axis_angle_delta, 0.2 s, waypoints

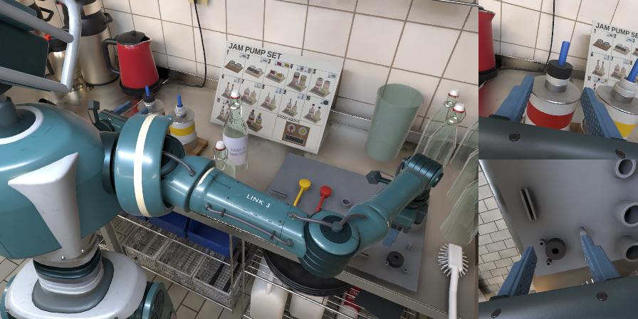R 149 -729 98, 2 2 -100, 92 -40 1, 57. L 528 2 161, 90 -45 -1, -45 -90 0, 60. Base. Camera -400 -401 819, 73 6 -68, 7 -100 0

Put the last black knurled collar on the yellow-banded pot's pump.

right position: -2.7 -2.4 -1.2; rotation: -0.27 0.04 0.96 4.2
left position: 0.0 0.0 0.0
